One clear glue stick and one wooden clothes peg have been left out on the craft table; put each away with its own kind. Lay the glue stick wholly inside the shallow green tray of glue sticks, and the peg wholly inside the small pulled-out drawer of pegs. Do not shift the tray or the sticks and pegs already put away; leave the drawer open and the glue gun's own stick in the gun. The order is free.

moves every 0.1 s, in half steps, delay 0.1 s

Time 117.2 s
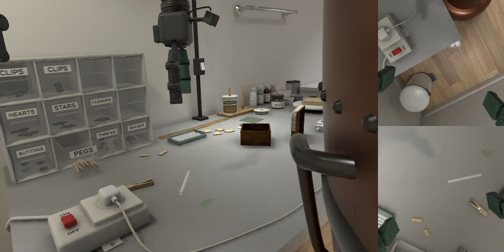C516 R493524397500600500488500401138e574419397 L448500296500600500488500401138e452448207

hold
R500506500e503514508 L500506500e495518502
R500520500e505536515 L498522499e485548505
R498536499e504556517 L498538499e475578507
R498546499e504560510 L498548499e473588508
R498538499e505552504 L500538500e477578508
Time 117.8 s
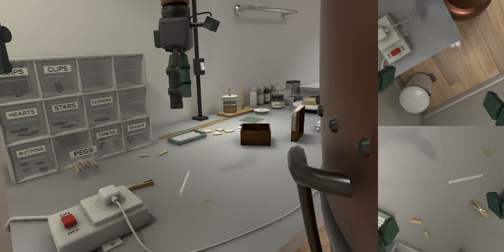C516 R493529398500600500488500401138e575426399 L448505296500600500488500401138e450458208

R503522499e506534500 L503520499e484554508
Re506518502
hold
hold
hold
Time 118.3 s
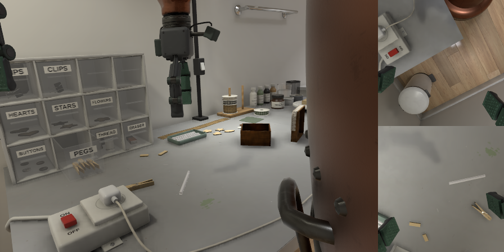C516 R493532398500600500488500401138e576430399 L448507296500600500488500401138e448464209

hold
hold
R494502493499496502493
R487508488498492504472
R473520476499484508500
R462530467499476513460
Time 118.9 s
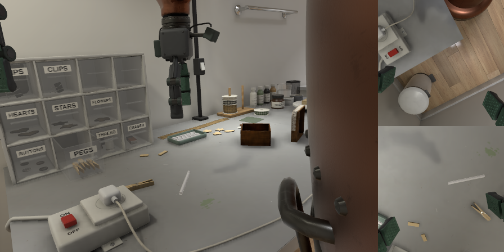C516 R492533396499600499490499400132e575431400 L448507296500600500488500401138e448464209

R450538458498470516460
R442542451497464518460
R432550444496462520460
R424556437496460520460
R425562435496460520460
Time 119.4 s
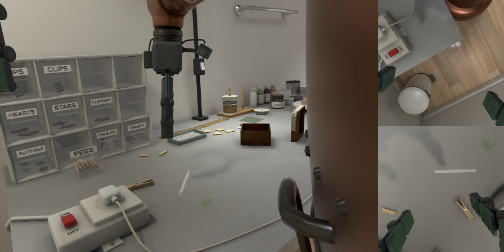C516 R481541388489599497512498401088e568441408 L448507296500600500488500401138e448464209

R429564441496460520460
R442566453496462520460
R454566464496466520467
R469556476498474516500
R482542486497482512500
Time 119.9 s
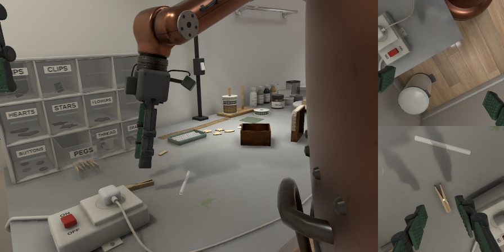C516 R469554378478597490538499407043e560456417 L448507296500600500488500401138e448464209

R492524493500490506500
hold
hold
hold
R500500500
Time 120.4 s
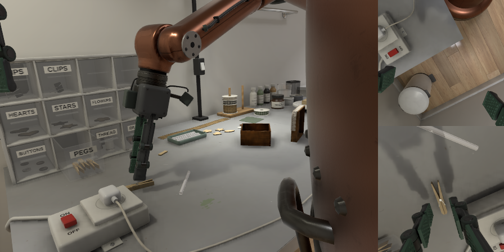C516 R467558377475596488543500410032e559459418 L448507296500600500488500401138e448464209

hold
R500500500500500500497
R499506497
R497514497500500500495
R495522496
R493528495
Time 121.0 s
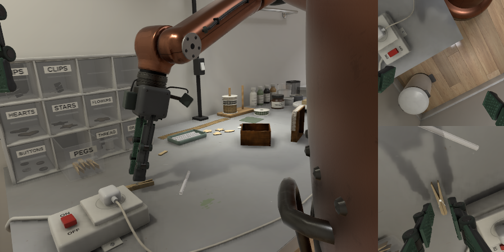C516 R467559377476596488543500410027e558461418 L448507296500600500488500401138e448464209

R493528495
R493524495
R494516498
hold
hold
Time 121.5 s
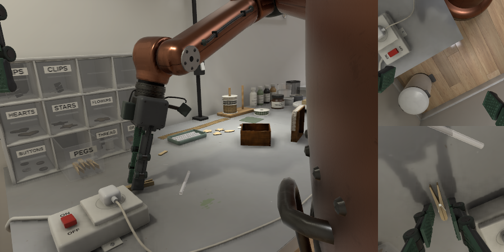C516 R466564376476596488543500410027e556466420 L448507296500600500488500401138e448464209

R501500498500500500474
hold
hold
hold
hold
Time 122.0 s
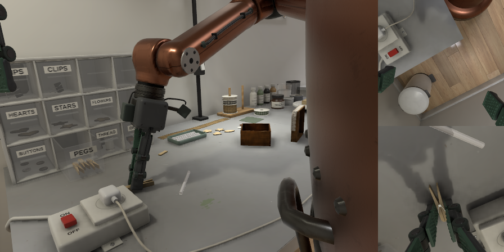C516 R466565376476596488543500410012e556467420 L448507296500600500488500401138e448464209

hold
hold
hold
hold
hold
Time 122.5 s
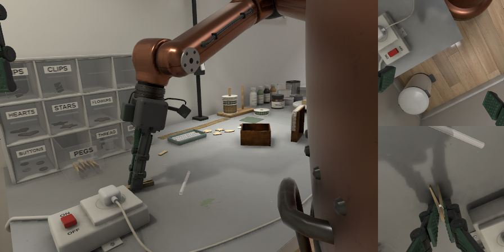C516 R466564376476596488543500410011e556467420 L448507296500600500488500401138e448464209

R500486500
R499472502
R491450505499508502500
R485436509500516500500
R475430514500530500500
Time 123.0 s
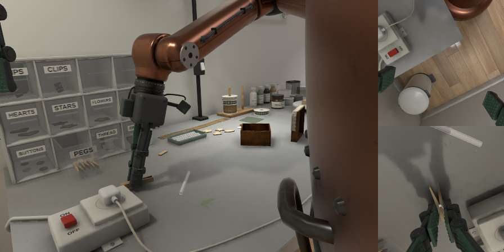C516 R465560376475596488542500409011e557462419 L448507296500600500488500401138e448464209

R467432517500540500500
R461436521500546500500
R459440522500550500500
R457440526500552500500
R455442525500552500500
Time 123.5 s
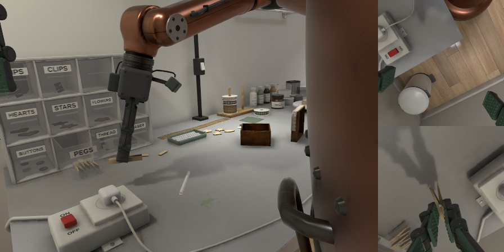C516 R458547380473596496515500401011e555464419 L448507296500600500488500401138e448464209

R453446524500552500500
R451450525502552501500
R448458528502552501500
R444464531502552501500
R444472531500550500500
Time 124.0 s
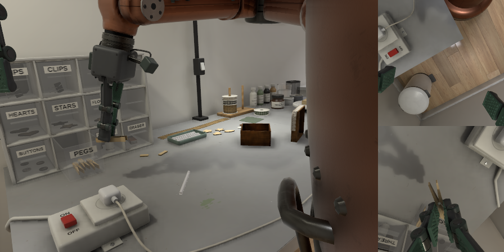C516 R448537386473596505479500402011e546475421 L448507296500600500488500401138e448464209

R444478531502550501500
R445486529502552501500
R445490529502552501500
R445496529502552501500
R445498529502550501500
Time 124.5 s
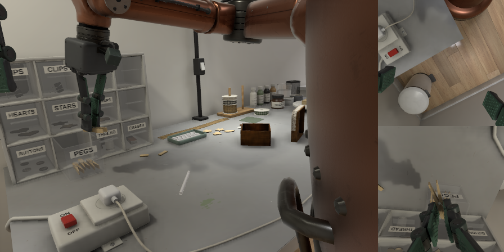C516 R437533392477596514446500416011e531485420 L448507296500600500488500401138e448464209

R445504529502548501500
R448504528502546501500
R457506521502536501500
R470504516502526501500
R483502510
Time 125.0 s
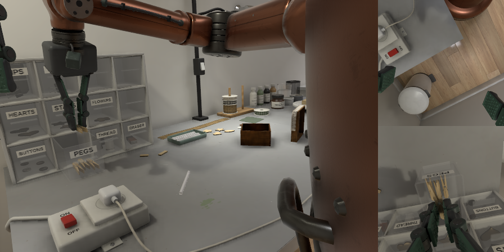C516 R428534397482596520425500434011e521490416 L448507296500600500488500401138e448464209

hold
hold
hold
hold
R497506503
R493516508
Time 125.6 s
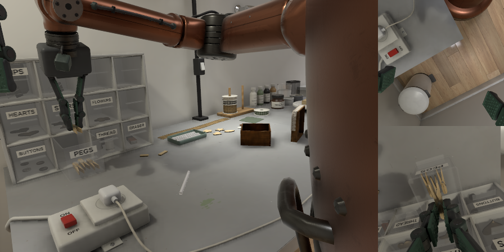C516 R426534399483596522421500439011e518492415 L448507296500600500488500401138e448464209

R490534515
R486552518500498500500
R487570516e506524500
R491580511e508526501
R494580509
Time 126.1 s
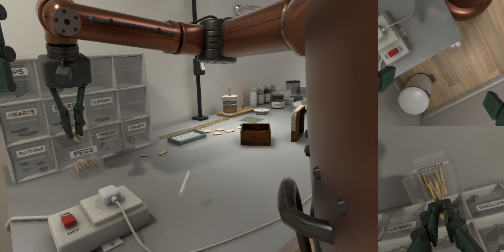C516 R423543401484596522421501439011e518495415 L448507296500600500488500401138e448464209

R498574506499500502500
R498558504
R500544500
R500532500
R501524498500500500510
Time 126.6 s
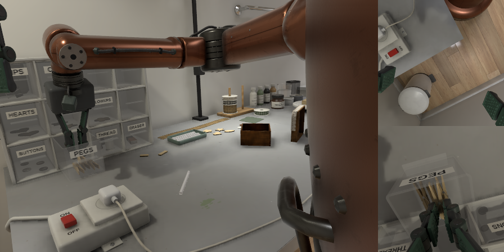C516 R423556402483596522421500439011e519500415 L448507296500600500488500401138e448464209

R500516500500500500509
hold
hold
hold
hold
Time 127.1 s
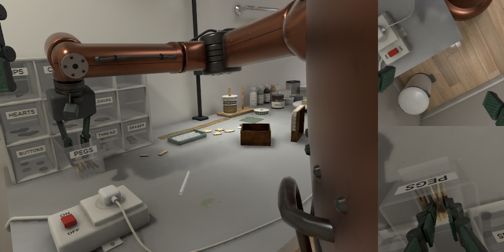C516 R422559402483596522421500439020e519501415 L448507296500600500488500401138e448464209

R501486498
R503468497
R504438495
R505412493
R507392492
R515386491500502500500
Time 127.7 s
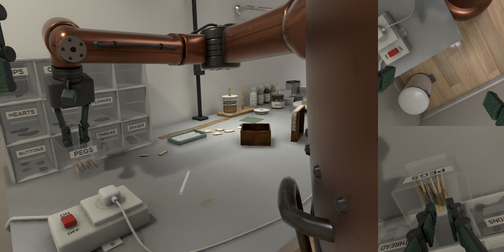C516 R423547402483596522421500438020e519496415 L448507296500600500488500401138e448464209

R545404484496510498500
R579430476491522496503e548448520
R612460470487532495500
R632482467485538494505
R644500465483540493500
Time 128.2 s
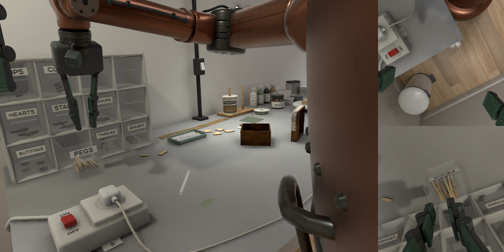C516 R438534397486597519413497450026e528486419 L448507296500600500488500401138e448464209

R646510464483542495500
R646520464481542494500
R647528462481542492503
R645536462481542492500
R642544463481544492500
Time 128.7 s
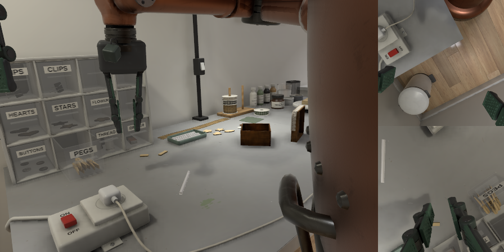C516 R466537390493599510403496476029e553466420 L448507296500600500488500401138e448464209

R635554464481546494500e595346437
R624562466479546494500
R595558474483538495500
R564548485486528497500e520436461
R541540491490520498500e492432456
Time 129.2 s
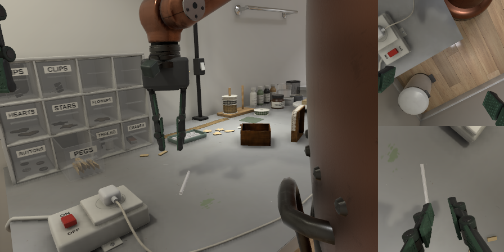C516 R488548385498600500400498504029e566443410 L448507296500600500488500401138e448464209

R529538492493516497500e467416443
R525536491494514498500e443404427
R519536490494512498500e437420436
R515538491494512500500e447456461
R509534493
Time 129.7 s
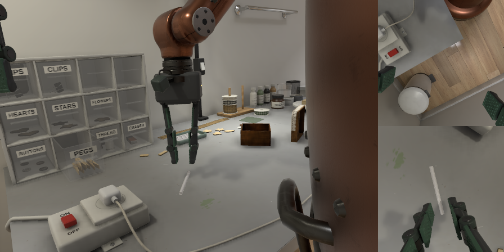C516 R493556383499600496401500514028e557428399 L448507296500600500488500401138e448464209

R503522497496506500500
hold
R501502498500502500500
hold
hold
